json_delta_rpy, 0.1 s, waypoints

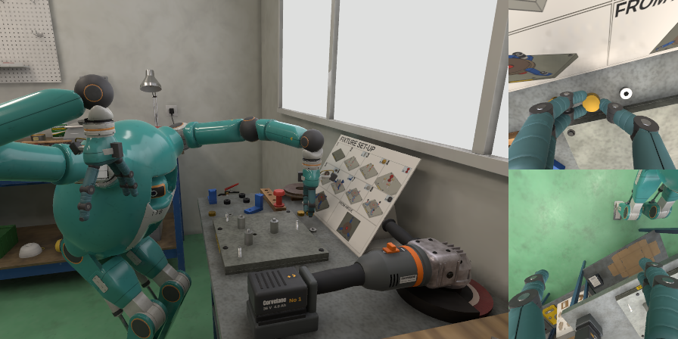R 257 -399 207, 0 0 -100, 0 100 0, 126, tips 0 -75 146, 12 74 147, -12 74 147. L 662 37 46, 0 0 -100, 19 -98 0, 15, tips 0 16 145, 12 -17 146, -12 -16 146. Base. Camera 747 -957 455, -26 93 -26, 96 26 -1

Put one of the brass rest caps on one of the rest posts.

{"right": {"position": {"x": -0.1, "y": -0.1, "z": -0.1}}, "left": {"position": {"x": -25.9, "y": -18.4, "z": 62.3}, "rotation": {"roll": -0.4, "pitch": 0.1, "yaw": -7.7}, "grip": 0.01, "thumb": {"thumb_x": 0.0, "thumb_y": -23.3, "thumb_z": -12.2}, "index": {"index_x": 0.0, "index_y": 19.5, "index_z": -7.9}, "middle": {"middle_x": 0.0, "middle_y": 17.7, "middle_z": -7.7}}, "base": {"forward": -0.1, "left": 0.3, "turn_left": 0.0}}
